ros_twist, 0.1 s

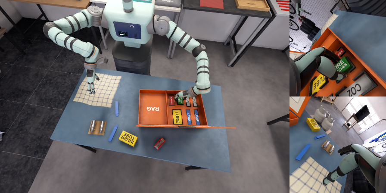R 557 -100 190, 0 0 -100, 100 0 0, 81, tips 13 -10 103, 18 89 104, 3 90 105. L 460 441 24, 2 1 -100, -17 99 0, 36, tips 12 -12 105, 18 -60 105, 3 -61 105. Base. Camera 961 256 879, -49 -7 -87, -17 99 2

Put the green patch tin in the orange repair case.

right_twist: {linear: {x: 0.000, y: 0.000, z: 0.000}, angular: {x: 0.00, y: 0.00, z: 0.00}}
right_gripper: {position: 0.081}
right_thumb: {thumb_x: 0.000, thumb_y: 0.000, thumb_z: 0.000}
right_index: {index_x: 0.000, index_y: 0.000, index_z: 0.000}
right_middle: {middle_x: 0.000, middle_y: 0.000, middle_z: 0.000}
left_twist: {linear: {x: 0.000, y: 0.000, z: 0.000}, angular: {x: 0.00, y: 0.00, z: 0.00}}
left_gripper: {position: 0.042}
left_thumb: {thumb_x: 0.000, thumb_y: 0.025, thumb_z: 0.000}
left_index: {index_x: 0.000, index_y: -0.031, index_z: 0.000}
left_middle: {middle_x: 0.000, middle_y: -0.030, middle_z: 0.000}
cmd_vel: {linear: {x: 0.000, y: 0.000}, angular: {z: 0.00}}
